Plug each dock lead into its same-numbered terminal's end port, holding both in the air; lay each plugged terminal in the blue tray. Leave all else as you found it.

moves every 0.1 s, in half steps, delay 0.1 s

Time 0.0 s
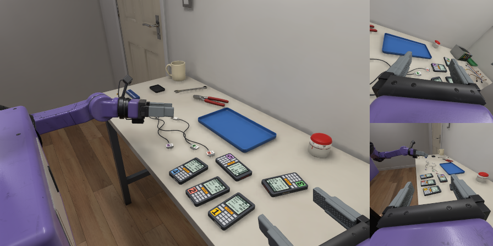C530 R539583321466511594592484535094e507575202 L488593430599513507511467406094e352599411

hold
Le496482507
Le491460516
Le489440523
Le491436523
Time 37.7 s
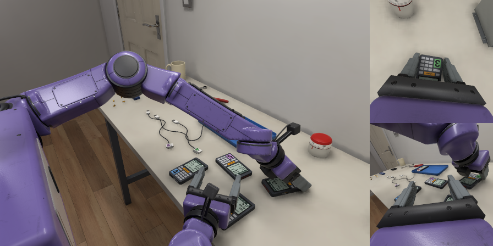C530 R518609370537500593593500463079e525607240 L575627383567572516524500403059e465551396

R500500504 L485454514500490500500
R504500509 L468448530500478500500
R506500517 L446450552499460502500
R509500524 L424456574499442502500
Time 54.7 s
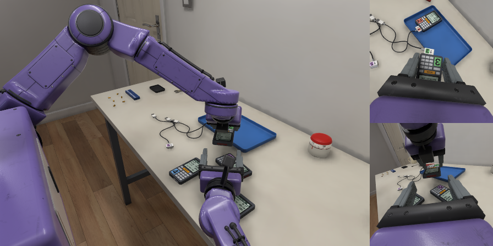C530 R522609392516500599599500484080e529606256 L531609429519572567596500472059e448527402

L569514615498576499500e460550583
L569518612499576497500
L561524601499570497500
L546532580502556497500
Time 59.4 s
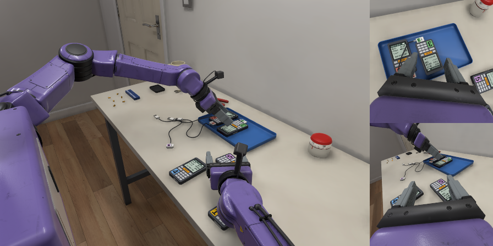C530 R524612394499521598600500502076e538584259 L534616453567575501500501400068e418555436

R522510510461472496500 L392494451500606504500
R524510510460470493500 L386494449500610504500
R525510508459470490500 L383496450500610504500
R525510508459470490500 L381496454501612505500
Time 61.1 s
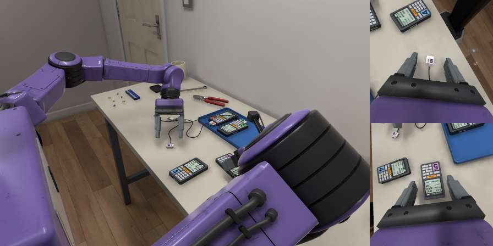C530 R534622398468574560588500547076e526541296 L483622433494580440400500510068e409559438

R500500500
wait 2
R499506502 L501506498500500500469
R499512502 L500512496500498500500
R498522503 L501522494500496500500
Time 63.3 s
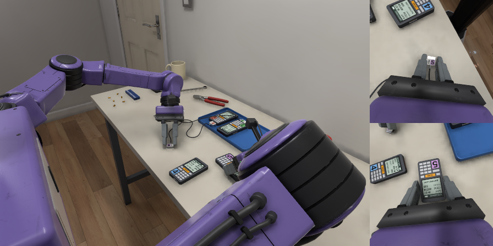C530 R533627399468574560588500547059e526545298 L483628431496580439400500506025e408562439

R498476499 L501476498500498500500
R496462500500498500500 L502462497500496500500
R492450502500492500500 L506450490500484500500
R484444504500486500500 L516444481500468500500
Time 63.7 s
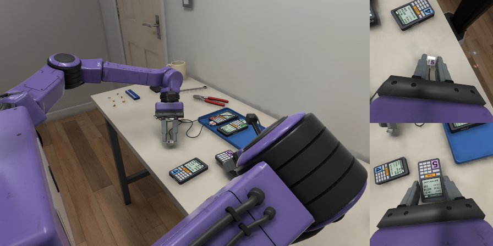C530 R533623399468574559588500547059e525543297 L483623431497580440400500504025e407561439

R472444509500476500500 L532444470500446500500
R460450513500468500500 L544448461500424500500
R452458514500462500500 L551452453498410499500
R452462514502460501500 L553456452498404499500
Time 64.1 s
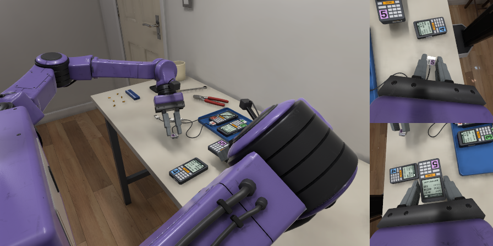C530 R528614401459574553580500561059e523540298 L489614426518580443405499469025e399559439

R456468511502464501500 L552462454499414497500
R467476509502472501500 L548472458499432497500
R478484506500482500500 L542482464499456497500
L534494469498476499500
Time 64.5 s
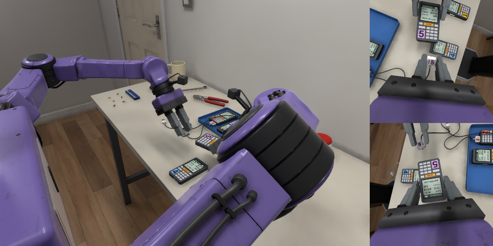C530 R520608403449574544565500576059e521542303 L498608418543580458431500428025e390560438

R496496502 L528500477
L518502485
R500498500 L510500492
L505500496501500498500
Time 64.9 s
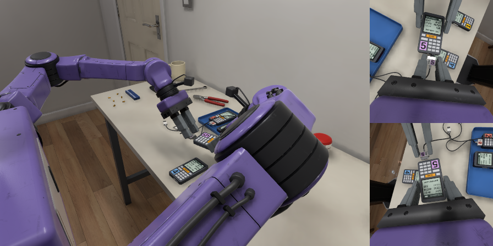C530 R520608403448574542563500577059e521543304 L503607414546580461436499423025e393559438

L501500498
hold
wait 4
L501500498
L502500497
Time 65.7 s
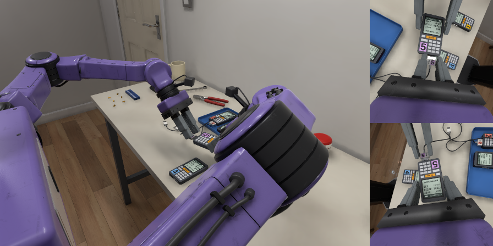C530 R520608403448574542563500577059e521543304 L503607414547579461436500423025e394559438

L503500495
L504500493
L508500491498500499500
L511500490
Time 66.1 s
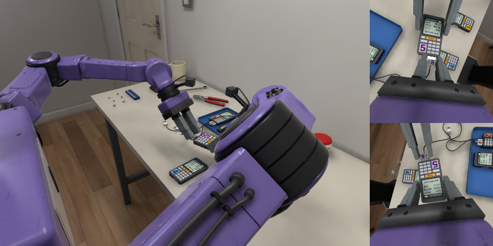C530 R520608403448574542563500577059e521543304 L504608413547579461436500423025e394558438

R499498502502500501500 L513498489498500496500
L513498489
L511498490
R491500504
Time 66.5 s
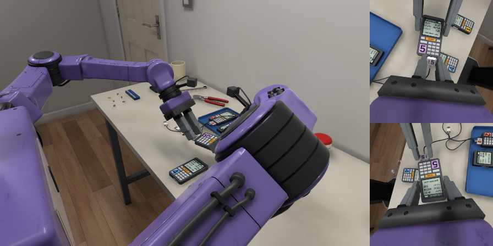C530 R521608402449575542563500578059e521543304 L505608412547579461436500423025e395558438

hold
hold
hold
L509500489
L513500486498500496500
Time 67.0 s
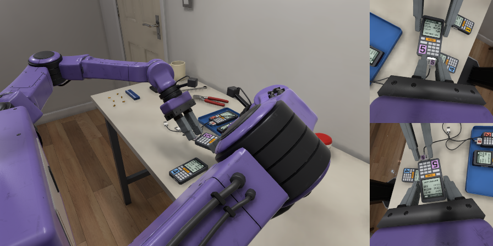C530 R521608402449575542563500577059e521543304 L505608412547579461437500423025e396558438

L516498484
L516498484496502495500
L513498486
hold
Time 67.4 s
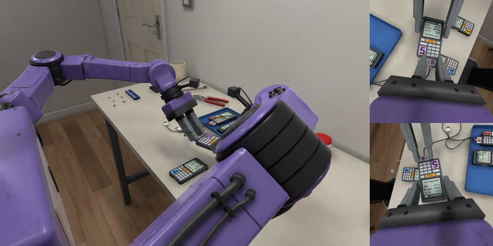C530 R521608402449575542563500577059e521542304 L507608411548579461437500422025e397558439

L500498496499502497500
L492498502500502500500
L486500508
L486500508500502500500
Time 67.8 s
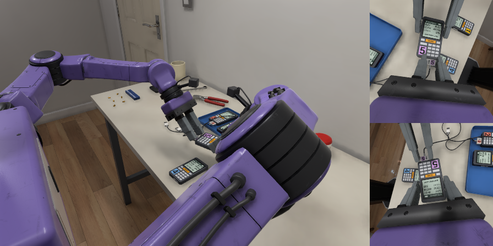C530 R520608403449575543564500577059e521542304 L506607411547579461437500423025e396558439

L490500506
L494500503
L497500501502500501500
hold
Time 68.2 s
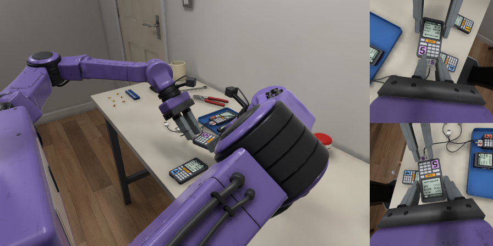C530 R519608403448574543563500577059e521543304 L504608412547579461436500423025e395558438

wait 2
L499500502500500500540
L499500502500500500540
L499500502502500501540
L497500501502500501540
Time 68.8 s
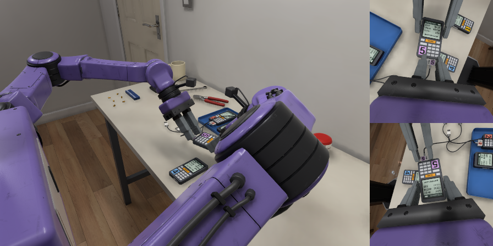C530 R519608403448574543563500577059e521543304 L505608412548579461436500423025e395558438

L497500501501500503540
L497500501499500502540
L499498502500500500540
L500498500500500500516
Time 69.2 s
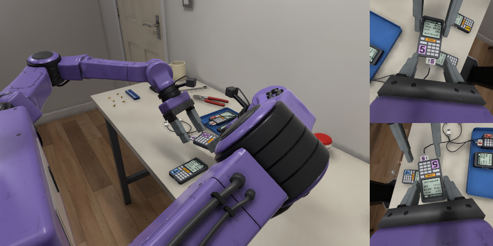C530 R519608403448574543563500577059e521543304 L504608412547579461436499423073e395558438

hold
hold
L504498500
L511498502501500498500
L524498495496500495500
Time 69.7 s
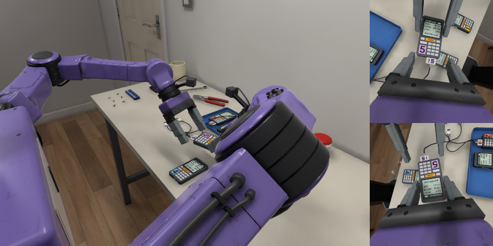C530 R520608403448574543563500577059e521543304 L504607413547579461436499423079e395558438

L538500483492500490500
L543502474489500487500
L538504474491500488500
L526502480493500489500
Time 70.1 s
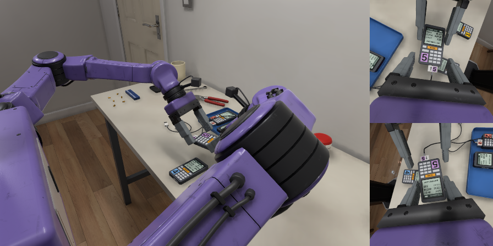C530 R520608403448574543563500577059e521543304 L510607410550575458436499423079e399559439

L514500488
hold
hold
hold
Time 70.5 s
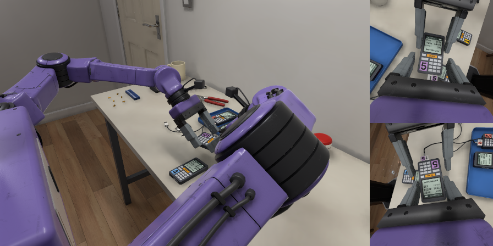C530 R519608403448574543563500577059e521543304 L514608408554572456436500423079e401560439

L500500500500500500460
L500500500500500500460
L500500500500500500460
L500500500500500500490
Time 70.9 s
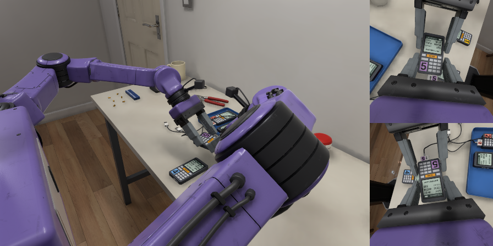C530 R520608403448574543563500577059e521543304 L514608408554572455436500423059e401560439

L500500500500500500490
L500500500500498500490
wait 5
R500498500500500500521
hold
hold
